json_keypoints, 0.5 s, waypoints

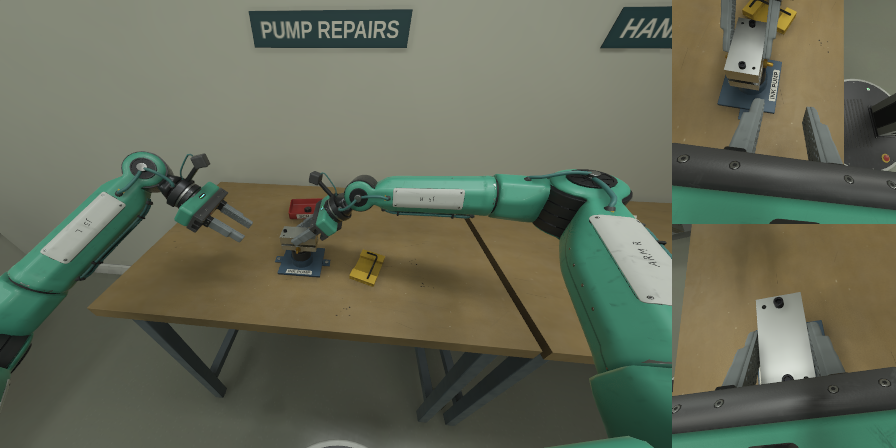R 604 47 928, 14 75 -65, 98 -18 0, 46. L 567 173 984, -14 -74 -66, -98 19 -1, 40. Camera 141 -7 1321, 78 -7 -62, -9 -100 0
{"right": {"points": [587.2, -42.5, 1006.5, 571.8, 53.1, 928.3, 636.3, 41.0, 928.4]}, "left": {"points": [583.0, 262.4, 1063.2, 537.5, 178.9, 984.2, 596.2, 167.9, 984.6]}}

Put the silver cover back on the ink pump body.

{"right": {"points": [586.6, -42.3, 999.0, 576.8, 52.1, 920.4, 631.3, 41.5, 920.4]}, "left": {"points": [583.1, 262.3, 1063.2, 537.5, 178.8, 984.2, 596.2, 167.7, 984.7]}}
